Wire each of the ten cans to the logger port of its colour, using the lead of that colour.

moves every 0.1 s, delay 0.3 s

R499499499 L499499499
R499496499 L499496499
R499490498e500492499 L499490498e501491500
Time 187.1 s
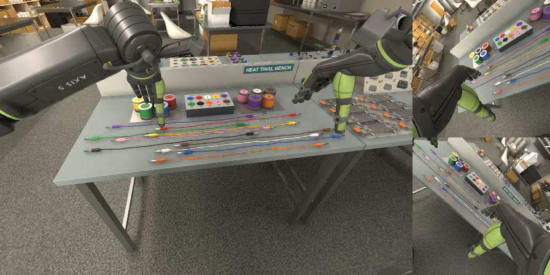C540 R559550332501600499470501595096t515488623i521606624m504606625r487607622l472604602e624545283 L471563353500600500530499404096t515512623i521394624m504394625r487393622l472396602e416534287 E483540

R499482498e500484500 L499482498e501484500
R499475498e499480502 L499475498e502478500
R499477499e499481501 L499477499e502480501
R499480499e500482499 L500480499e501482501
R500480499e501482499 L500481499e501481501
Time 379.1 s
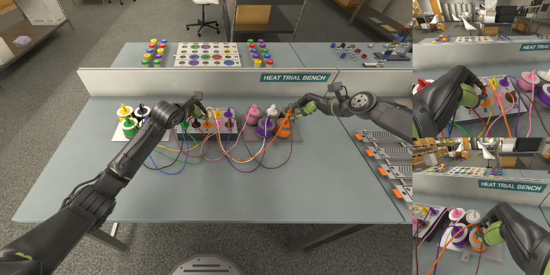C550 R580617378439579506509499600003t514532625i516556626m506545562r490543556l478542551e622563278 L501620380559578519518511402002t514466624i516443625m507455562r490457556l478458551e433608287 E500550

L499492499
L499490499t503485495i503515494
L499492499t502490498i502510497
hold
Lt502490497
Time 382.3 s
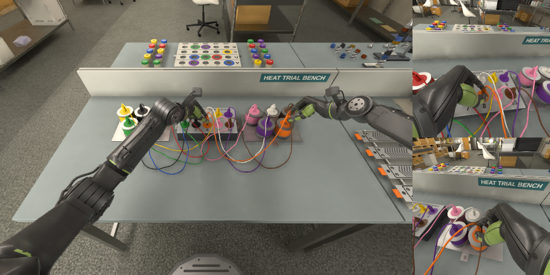C550 R580621379438579507509498600002t514533624i516556626m506545562r490543556l478542551e622565279 L501624380562578509518497402002t514466625i516443625m507455562r490457556l478458551e432605291 E500550

R499504498t502522492i504479491 Lt504471488i505526487
R498501498t500508498i501493498 L499502499t503482493i503516493m500500502r500501502l500501501
R498498499t500499500i500501500 L499499499t501502499i499496499m500501504r500502506l501501503
R498496499t500497500i499503500 L499496499t501516500i498481500m500501509r500503507l501502507
R497494498t500495500i499505500 L500493499t500519500i497479500m500499508r500501508l500502505
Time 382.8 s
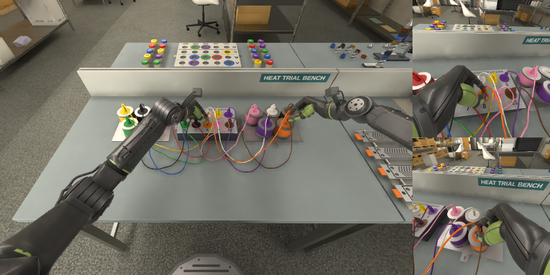C550 R580621379438579507509499600002t514533624i516555626m506545562r490543556l478542551e622566279 L501624380562578509518497402001t514466624i517443625m507455562r490457556l478458551e432604291 E500550

R494491498t501490499i499513499m500499505r500498504l501498503 L503490499t500516500m500500506r500500506l500501503
R490489499t501494500i499511499m500499504r500499503l501497504 L508487499t500506500i500495500m499500504l500500504
R484491496t501498500i500506500m500499507r500498506l500499503 L514489497l501500502
R481494492t500502500r500499504l501498503 L519494494i500501500m500500501
R482497490t500502500m500501504l501498503 L518497492
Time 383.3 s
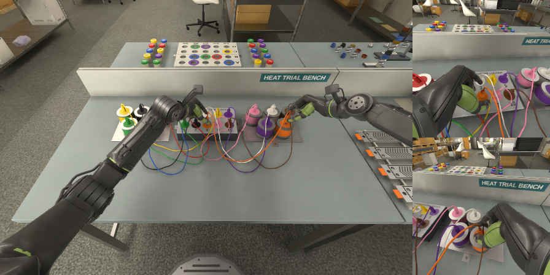C550 R578618378439579506509499600017t515523624i515567625m506544566r490541558l478540554e622563278 L503621380562578509518497402031t515484624i515422625m506456573r490460566l478461558e433603292 E500550

R485500490m500501503r500500502l501499503 L514500491
R491505493r500500502 L507506494
R496510496m500500503r500500502 L503511497
R498515498m500500503r500500502l500500501 L500515498
R499518499r500500502 L499519498
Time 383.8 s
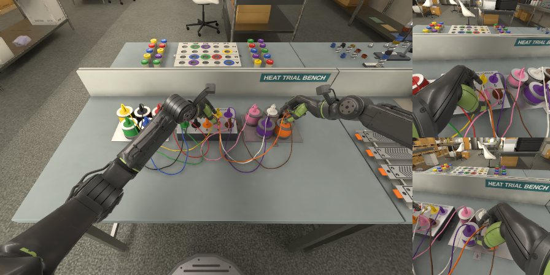C550 R571618375439579506509499600016t515525624i515569626m506544572r490540563l479538558e623561277 L511620377562578509518497402030t515484624i515423625m506456574r490460566l479461559e437604292 E500550

R500521498m500500503l500501501 L498522498
R499525496m500500504 L498525497
R498526496r500500501e496509504 L498528497i500502500m500500503
R498521497r500500501 L498528496t500496500i500504500m500500502
Lt501490499i501511499m500500499r500500498l500500498
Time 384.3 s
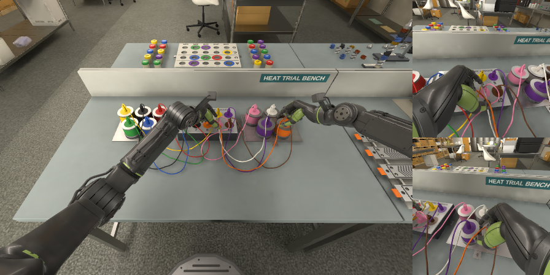C549 R571624375439579508509497600015t515525624i515569626m506543573r490540566l478539559e622564280 L512625378562578511518500402030t515484624i515421625m506457572r490460566l479461559e439606292 E500550

Rr500500502 L499521497t501483497i502519497m500500497r500500497
Lt500504500i501503500m500501501r499500500l500500501
Rm500502503 Lt499509501m501501504
Rr500501502 Li499495501
Rr500501502 Lt500506500r500501501
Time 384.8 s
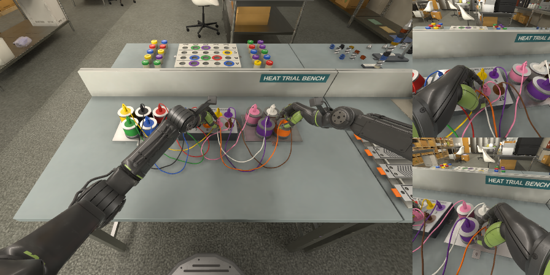C549 R571625376441580510509495599015t515525624i515569626m506542574r490540565l478539559e622565280 L512627379561578511517501401017t516473623i516427625m506455571r490459565l479461558e439607292 E500550

R499514497 L497513498t500503500m501501503
R501503497r500501503 L495501498
R505488496m499502503 L490486498m501502502
R511470495497499502500r500500501 L483469498498500499500t501499500e484490506
R514463493m500501501r500500499 L473461496m500501499e476487507
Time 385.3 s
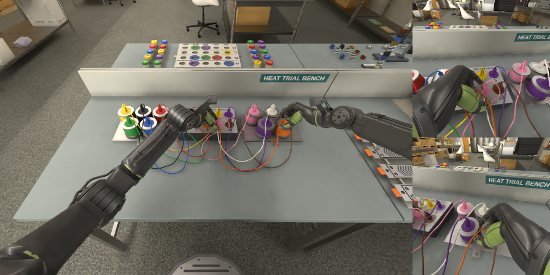C549 R571625376441580509509496599015t515525624i515569626m506543574r490540566l478539559e622564280 L512627378561579510517499401031t514485624i515422626m506456575r490460567l479461560e439607291 E500550

R511469491500498501500m500500499 L463465493500502499500i500501500m499499498r500499500
R509480491r500500498 L455476491
R508486494500499500500m500499498 L452484492501502500500
R507489495499499499500 L451490493501503501500
R508490495 L450491493500503501500
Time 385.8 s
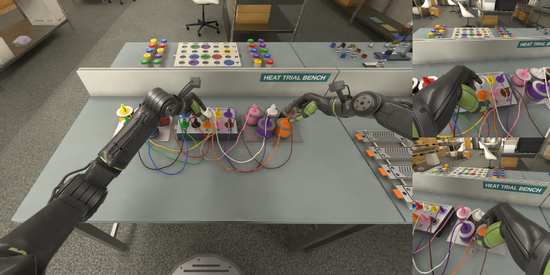C550 R577612371440580505507499600016t515525624i515569626m506545576r490541567l478539559e626559273 L498612374561579507515497401030t515484624i515422626m506457575r490460567l479461560e428602291 E500550

R507490494500499500500 L450490492500503500500
R508490493500499500500 L451490491500502500500
R509490493500499499500 L451490491500502501500
R509490493500499499500 L450491492500503501500
R509491493500498499500 L450491492501503501500
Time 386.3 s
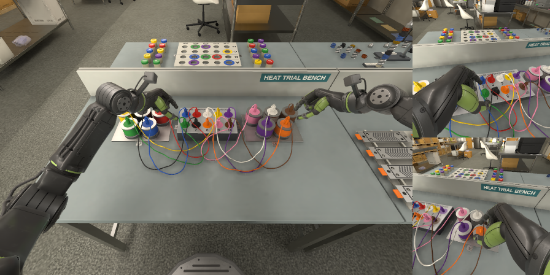C550 R582606368440580503505500600015t515525624i516568626m506544575r490541566l478539559e628557269 L469606370560580505511498401030t515484624i515423626m506456574r490460567l479461560e406598282 E500550

R509490493 L450491492501502501500
R509490493500499499500 L451491492500502501500
R510490492500499499500 L451491492500503500500
R510490492 L451491492500503500500
R509490493500499499500 L451491491500502501500
